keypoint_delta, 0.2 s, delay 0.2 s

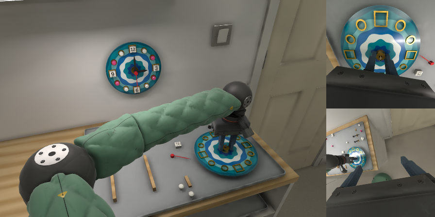R 539 232 586, -26 93 28, 94 17 30, 110. L 212 535 538, 0 100 0, -100 0 -5, 25. Camera 583, -1 57 82, 100 2 0

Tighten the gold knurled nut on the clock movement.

R500500500 L500501500527499514471499487
